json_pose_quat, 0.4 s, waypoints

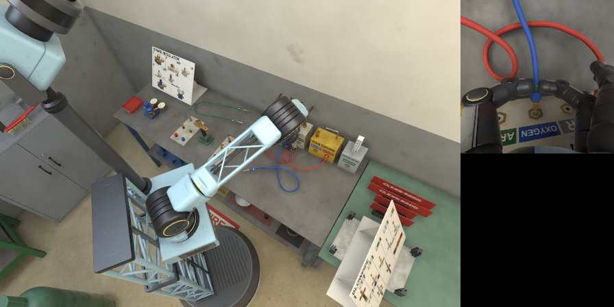R 669 369 45, -17 13 -98, -53 83 20, 3, tips 0 -16 157, 30 94 176, 0 11 159, -30 94 176. Base. Camera 278 -404 1344, 6 55 -84, 94 -32 -15
{"arm": {"position": [0.669, 0.369, 0.045], "rotation": [0.063, 0.283, -0.953, -0.084], "gripper": 0.003, "thumb": [0.000, -0.016, 0.157], "index": [0.030, 0.094, 0.176], "middle": [0.000, 0.011, 0.159], "ring": [-0.030, 0.094, 0.176]}, "base": [0.000, 0.000, 0.000]}

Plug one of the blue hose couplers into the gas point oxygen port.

{"arm": {"position": [0.688, 0.380, 0.046], "rotation": [0.006, 0.317, -0.943, -0.105], "gripper": 0.000, "thumb": [0.000, -0.007, 0.153], "index": [0.030, 0.093, 0.177], "middle": [0.000, -0.004, 0.152], "ring": [-0.030, 0.093, 0.177]}}
